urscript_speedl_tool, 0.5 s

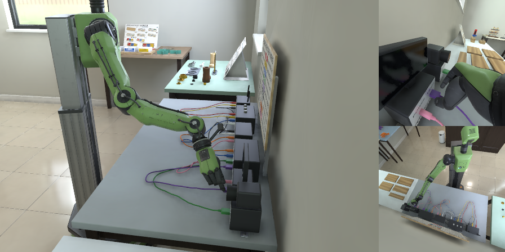R 113 599 851, 45 89 -9, -9 -6 -99, 16, tips 16 25 124, 15 69 125, 7 44 65, -10 41 59. Base. Camera 663, 0 41 91, 100 0 0

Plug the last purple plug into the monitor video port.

speedl(in_tool([-0.037, -0.031, -0.172, -0.29, 0.06, -0.05]), a=5)
rq_move(93)
set_thumb([-0.001, -0.060, 0.001])
set_index([-0.001, 0.068, -0.002])
set_middle([0.000, -0.001, 0.016])
set_ring([0.000, -0.004, 0.010])
set_base([0.000, 0.000, -0.002])
